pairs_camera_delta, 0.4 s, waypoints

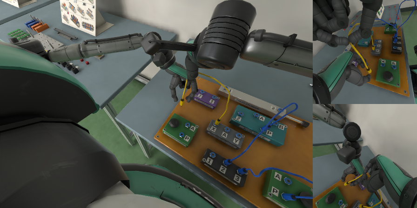R 98 -89 395, 7 46 89, 11 -89 45, 0, tips 18 39 107, 19 53 108, 7 44 67, -10 42 59, -22 40 54. L 95 -22 495, 2 82 57, -100 3 0, 29, tips 16 -25 124, 23 -69 125, 6 -69 125, -10 -40 66, -22 -39 60. Base. Head 35 52. Camera 1316, -5 -55 -83

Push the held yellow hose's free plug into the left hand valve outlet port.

R: position x=+0 y=+0 z=+0 thumb thumb_x=+0 thumb_y=+4 thumb_z=-2 index index_x=+0 index_y=-3 index_z=-2 middle middle_x=+0 middle_y=+0 middle_z=-1 ring ring_x=+0 ring_y=+0 ring_z=-1 little little_x=+0 little_y=+0 little_z=+0 | L: position x=+0 y=+5 z=-1 rotation rx=+0.1 ry=+0.0 rz=-0.1 grip=-1 thumb thumb_x=+0 thumb_y=+0 thumb_z=+0 index index_x=+0 index_y=+0 index_z=+0 middle middle_x=+0 middle_y=+0 middle_z=+0 ring ring_x=+0 ring_y=+0 ring_z=+0 little little_x=+0 little_y=+0 little_z=+0 | base forward=+0 left=+0 turn_left=+0.0 | head pan=-0.1 tilt=-0.1
